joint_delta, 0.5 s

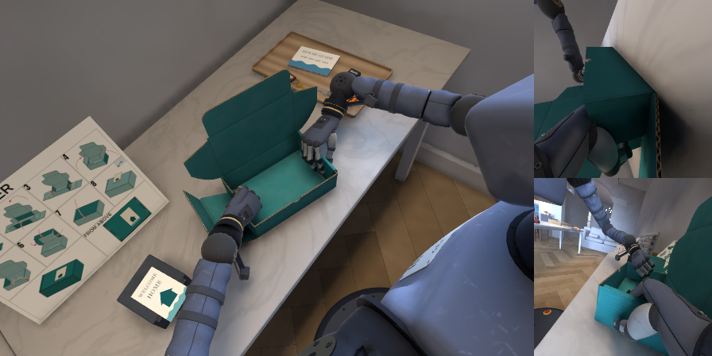R joints 44 28 -48 65 112 -88 -67, 471 -99 40, -45 32 -83, -1 93 36, 7, tips 15 32 125, 21 55 126, 4 53 124, -12 52 121, -28 52 109. L joints 24 48 -52 109 43 -22 -62, 540 131 39, 83 -4 -56, 5 100 0, 0, tips 19 -36 108, 20 -49 107, 6 -46 62, -10 -43 56, -22 -42 51. Torso joints 684. Base. Camera 88 238 811, 50 -22 -84, -58 -81 -13

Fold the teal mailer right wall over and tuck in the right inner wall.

R502493503477514484514493t503520493i499490496m500497499r500500500l499500500 L489497499489489523492500t503476483i504517485m500500501r500500500l501500500 B500500500
